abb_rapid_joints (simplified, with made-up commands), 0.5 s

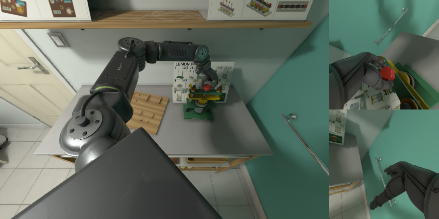R joints 133 57 -118 114 -97 67 -122, 519 -230 406, 0 0 -100, 100 0 0, 81, tips 13 -10 103, 18 89 104, 3 90 105, -11 90 102, -24 88 86. L joints 94 52 -103 78 112 -50 -32, 609 255 248, -1 3 -100, -65 76 3, 37, tips 13 -15 104, 20 -64 105, 5 -64 105, -8 -34 48, -18 -34 44. Torso joints 818. Base. Head 48 52. Camera 103 55 661, 41 46 -79, 74 -67 0
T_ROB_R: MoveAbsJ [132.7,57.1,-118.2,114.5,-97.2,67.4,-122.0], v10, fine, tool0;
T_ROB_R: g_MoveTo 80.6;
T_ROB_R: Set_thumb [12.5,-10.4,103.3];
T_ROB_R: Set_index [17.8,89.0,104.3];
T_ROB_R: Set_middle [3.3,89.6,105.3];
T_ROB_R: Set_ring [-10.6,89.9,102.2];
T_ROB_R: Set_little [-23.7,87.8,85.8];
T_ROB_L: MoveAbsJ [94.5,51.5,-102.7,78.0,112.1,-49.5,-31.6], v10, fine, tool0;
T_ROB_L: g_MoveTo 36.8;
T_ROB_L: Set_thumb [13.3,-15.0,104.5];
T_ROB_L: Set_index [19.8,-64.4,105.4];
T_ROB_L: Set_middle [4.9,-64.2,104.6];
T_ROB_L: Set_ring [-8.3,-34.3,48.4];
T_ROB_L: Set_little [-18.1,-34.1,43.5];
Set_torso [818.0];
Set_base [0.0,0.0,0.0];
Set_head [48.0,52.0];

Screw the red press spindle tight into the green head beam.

T_ROB_R: MoveAbsJ [132.8,57.2,-118.5,114.8,-97.4,67.2,-121.7], v10, fine, tool0;
T_ROB_L: MoveAbsJ [95.1,52.4,-104.1,79.7,111.2,-47.0,-28.8], v20, fine, tool0;
T_ROB_L: g_MoveTo 39.7;
T_ROB_L: Set_thumb [13.5,-12.8,104.6];
T_ROB_L: Set_index [19.9,-65.7,105.5];
T_ROB_L: Set_middle [4.9,-65.5,104.7];
T_ROB_L: Set_ring [-8.2,-34.0,48.7];
T_ROB_L: Set_little [-18.3,-33.9,43.9];
Set_torso [819.7];
Set_base [-0.1,0.1,0.1];
